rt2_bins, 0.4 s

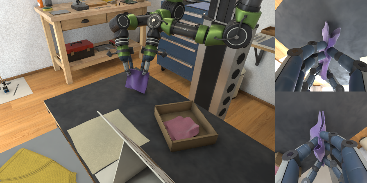R 408 -124 125, -26 0 -97, -55 -83 15, 0, tips 0 -9 147, 12 6 148, -12 7 148. L 341 -92 127, 10 -25 -96, 54 83 -16, 0, tips 0 20 143, 12 2 144, -12 5 144. Base. Camera 826 645 617, -43 -70 -58, -86 51 1

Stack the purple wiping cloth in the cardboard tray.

0 123 148 144 123 130 138 255 128 128 128 128 128 128 128 128 128 122 147 144 125 132 135 255 128 128 128 128 128 128 128 128 128 128 128 128
